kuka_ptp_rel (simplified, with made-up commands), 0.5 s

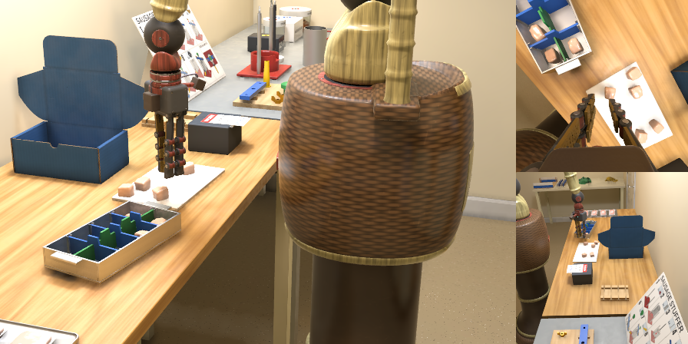R joints -4 15 47 106 2 12 -46, 435 31 90, 0 0 -100, 74 -67 0, 29. Torso joints 409. Camera 51 1584 673, 11 -93 -35, -99 -13 1

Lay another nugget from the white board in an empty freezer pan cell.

PTP_REL {A1 15.93, A2 0.89, A3 -0.38, A4 -1.01, A5 0.55, A6 0.60, A7 -5.94}
